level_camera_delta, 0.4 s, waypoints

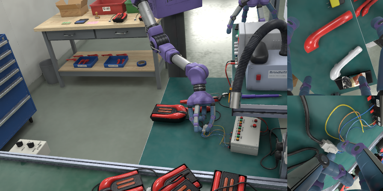R 169 903 1078, -4 79 -62, -39 -58 -72, 56, tips 0 34 124, 20 0 183, 0 110 179, -13 0 179. L 446 503 1292, 0 100 0, -100 0 -6, 195, tips 0 110 179, 110 0 179, 0 -110 179, -110 0 179. Camera 926, -7 53 84, 99 13 0

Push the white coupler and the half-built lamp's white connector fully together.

R502502505490500504501t500500500i495500498m500500501r504500498 L500500500
